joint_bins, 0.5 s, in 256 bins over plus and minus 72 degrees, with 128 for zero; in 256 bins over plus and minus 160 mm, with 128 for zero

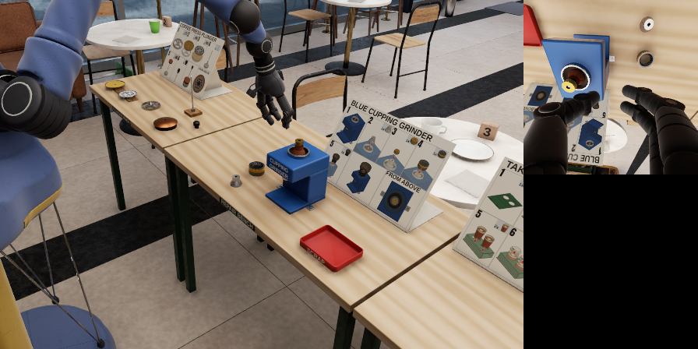R joints 138 0 114 118 41 16 90, 564 -716 1036, 21 -21 -96, 54 84 -6, 36, tips 0 -30 176, 15 28 178, -15 28 178. Torso joints 588. Base. Camera -725 -1130 1683, 79 29 -53, 36 -93 2

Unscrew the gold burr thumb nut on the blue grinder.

138 148 132 107 119 167 213 60 128 128 128 128 128 128 128 128 128 128 128 128 128
